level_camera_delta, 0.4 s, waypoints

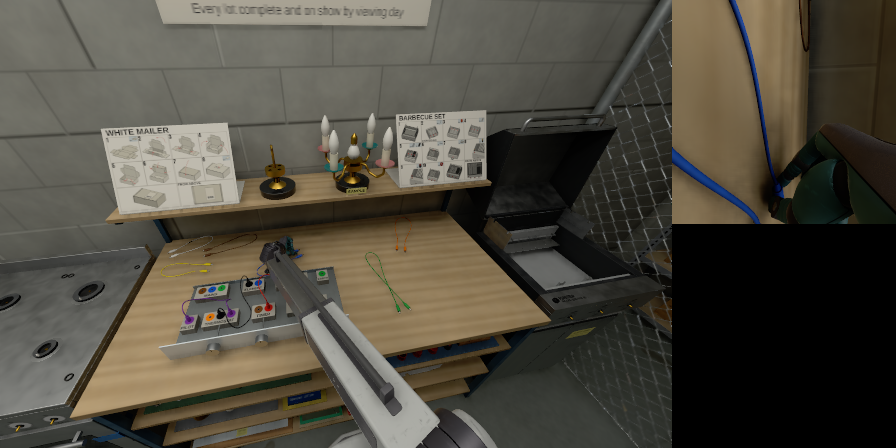R -203 813 832, 61 69 39, -54 0 84, 0, tips 13 38 123, 16 64 122, 6 37 88, -9 31 79, -18 32 70. Base. Camera 825, 0 61 79, 100 0 0

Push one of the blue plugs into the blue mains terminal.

R500501500500500500500t504516493i502489497m501498496r500499496l501499496 B500500500
